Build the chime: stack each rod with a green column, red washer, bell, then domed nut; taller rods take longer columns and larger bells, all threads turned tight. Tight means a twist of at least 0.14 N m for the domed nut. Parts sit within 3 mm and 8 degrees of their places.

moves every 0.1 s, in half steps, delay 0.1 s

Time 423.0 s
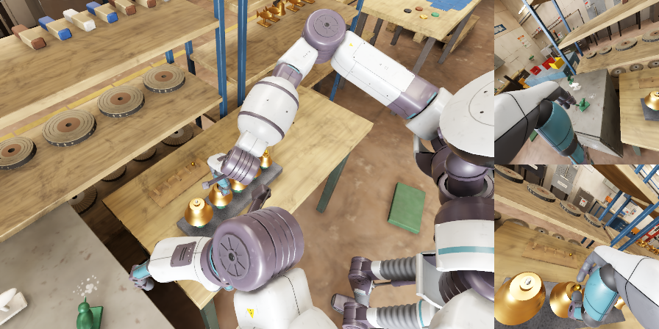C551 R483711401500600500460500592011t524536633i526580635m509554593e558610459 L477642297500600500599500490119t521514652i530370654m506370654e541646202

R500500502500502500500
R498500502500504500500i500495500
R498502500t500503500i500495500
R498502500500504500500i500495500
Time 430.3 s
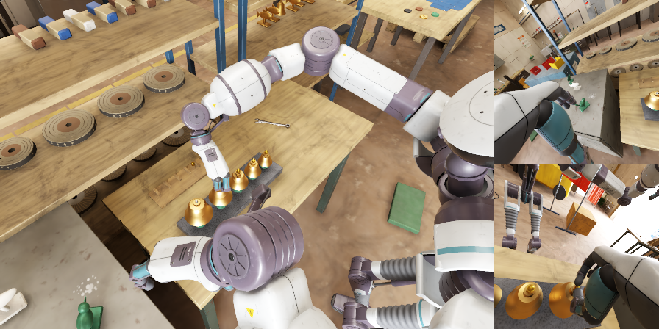C551 R482711400500600500536500407000t523543633i528570636m509556578e562629471 L477642297500600500599500490119t521514652i530370654m506370654e541647202

hold
R500500500500502500500
hold
hold
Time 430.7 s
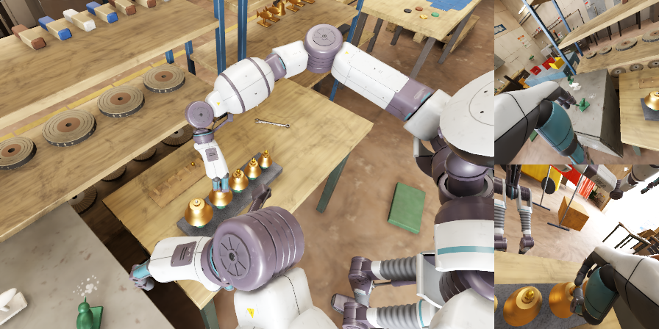C551 R482711400500600500529500404000t523543633i528570636m509556578e565628474 L477642297500600500599500490119t521514652i530370654m506370654e541647202

hold
R500500500500520500500
R500500500500534500500e522478519
R500500500500526500500t508521488
hold
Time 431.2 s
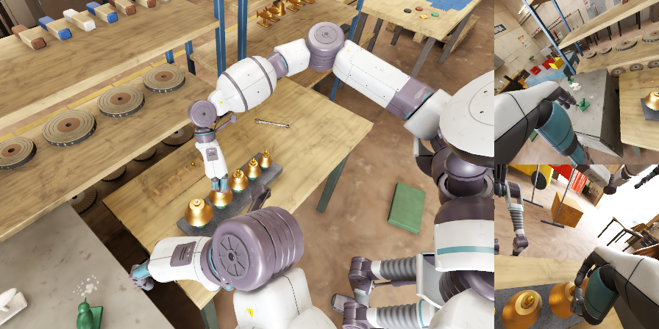C551 R482711400500600500517500402000t523543634i528570636m509556578e567626476 L477642297500600500599500490119t521514652i530370654m506370654e541647202

hold
hold
hold
Rt507516492i502485491
Rt502506498i500494497
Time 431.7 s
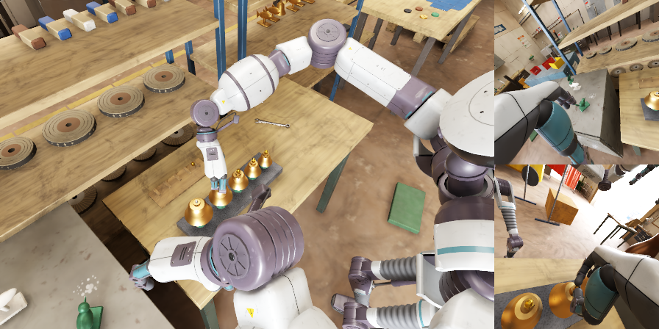C551 R482711400500600500514500401000t523543634i528570636m509556578e567625476 L477642297500600500599500490119t521514652i530370654m506370654e541647202

R500500500t500499500i501500500
R500498500i501501500
R500490502t500499500
R500478502500498500500t500498500i499502500
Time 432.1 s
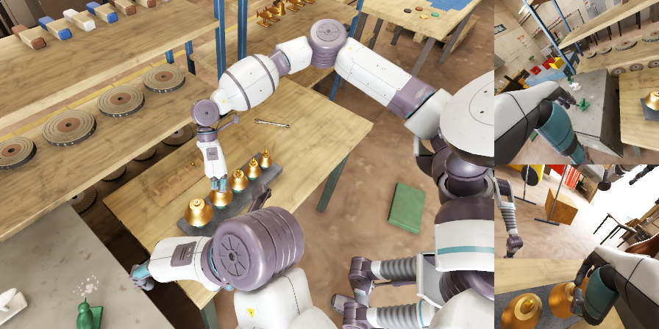C551 R482710400500600500513500401001t523542634i529570636m509556578e568625476 L477642297500600500599500490119t521514652i530370654m506370654e541647202

R496460507500488500500t500497500i499505500m500499502
R493452513500476500500t501494499i499508499m500499507
R487462522500460500500t501492500i498509499
R483480529500446498500t501495500m500500507
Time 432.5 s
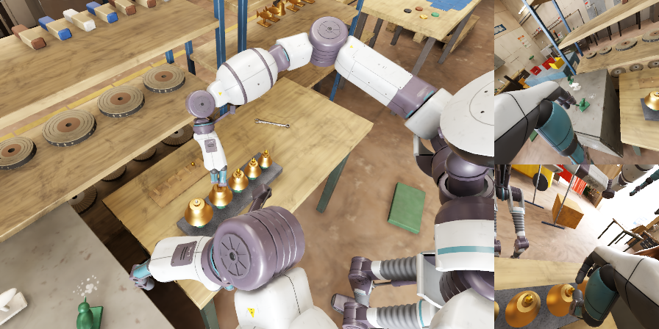C551 R481702402500600500525500403008t523538633i527577636m509555582e567623475 L478642297500600500599500490119t521514652i530370654m506370654e541647202

R478500534500436498500t501499500m500500507
R476512534500432498500t500501500m500500506
R478524534502430498500m500499505
R478528534502430498500
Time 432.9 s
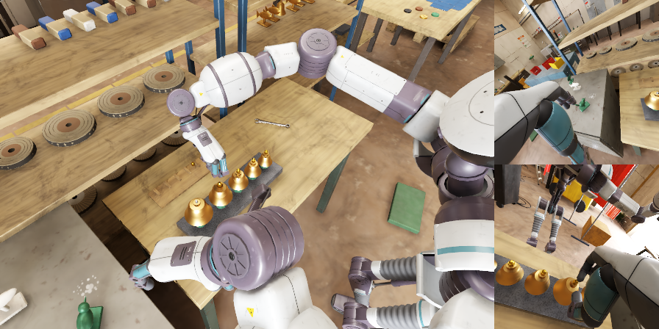C551 R477702409500600498566499425013t524535633i526581635m509555591e558628466 L477642297500600500599500490119t521514652i530370654m506370654e541647202

R480530536504430499500e454518432
R478532536504432501500e461514438
R478534534504432501500e468512444
R480536534504430499500e473514449
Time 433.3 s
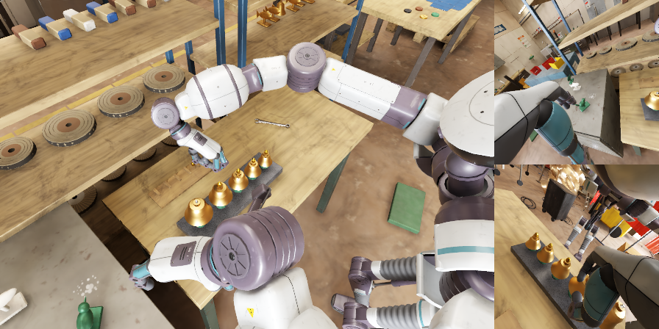C551 R473708417500600498594500466012t524535633i526581635m509554592e549632453 L477642297500600500599500490119t521514652i530370654m506370654e541647202

R480532534504430499500e477508456
R480532536504430501500e484504470
R480534536502430500500e489500477
R478534536502430500500
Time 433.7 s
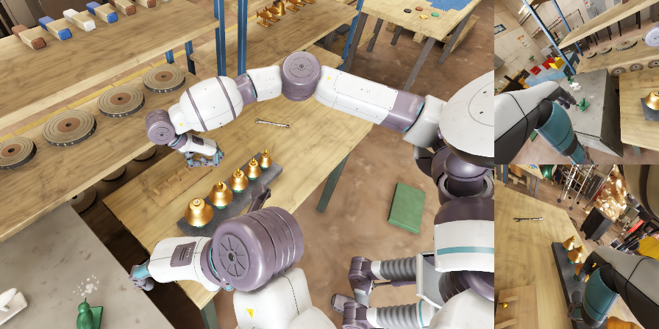C551 R469715425500600499599500516012t524535633i526581635m509554592e545635445 L477642297500600500599500490119t521514652i530370654m506370654e541647202

R478532536502430502500
R480534534502430502500
R480532536503430503500
R480532536502430502500
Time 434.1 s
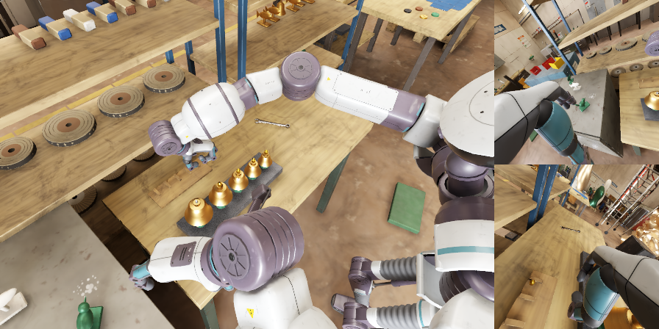C551 R464722432501600499579500562012t524535633i526581635m509554592e544634444 L477642297500600500599500490119t521514652i530370654m506370654e541647202

R480532536502432502500
R480534536502432502500
R480534536500430502500
R478534536500430502500e529506554
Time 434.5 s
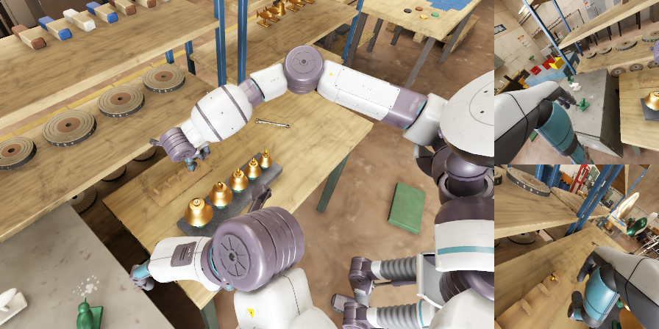C551 R460728440501600500539500592012t524535633i526581635m509554592e547632449 L477642297500600500599500490119t521514652i530370654m506370654e541647202

R480532536500430502500e532510558
R480534536500430502500e536502557
R480532534499432504500e535496553
R482532533499434504500
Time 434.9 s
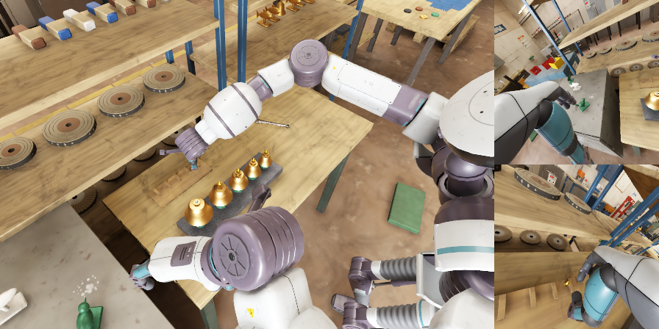C551 R455735448501600500490500599012t524535633i526581635m509554592e553633460 L477642297500600500599500490119t521514652i530370654m506370654e541647202

R483528529499442504500
R486522524499454504500
R493516515498468502500
R498510510498482502500
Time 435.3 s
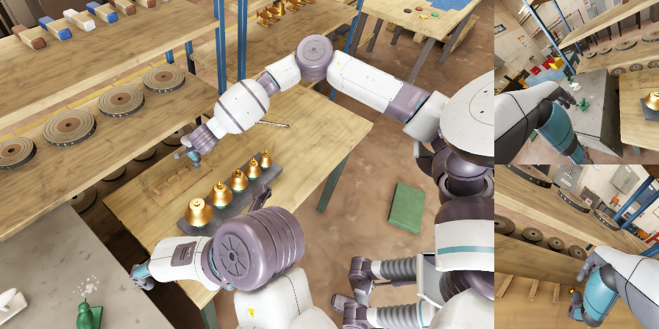C551 R452740453501600501454500589012t524535633i526581635m509554592e559633468 L477642297500600500599500490119t521514652i530370654m506370654e541647202

R499504506500490502500
R500502502500496502500
hold
hold
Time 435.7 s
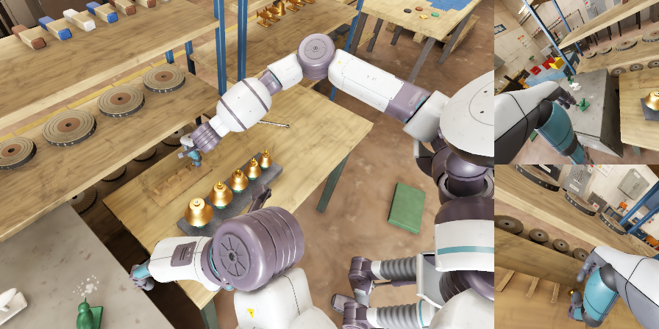C551 R452741454500600500448500585012t524535633i526581635m509554592e561634471 L477642297500600500599500490119t521514652i530370654m506370654e541647202

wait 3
R500506502
R500512502
R502522500
R502526500
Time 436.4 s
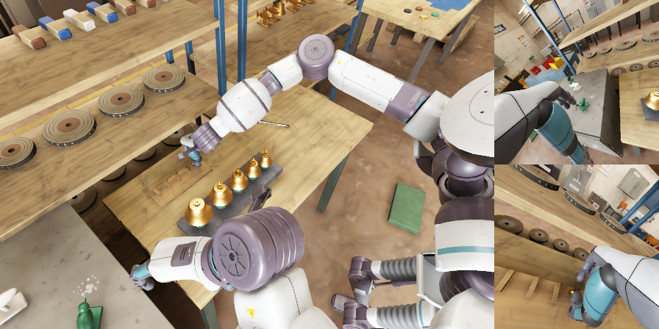C551 R452742454500600500448500585012t524535633i526581635m509554592e561634471 L478642297500600500599500490119t521514652i530370654m506370654e541647202

R500524502
R498514502
R500506500
hold
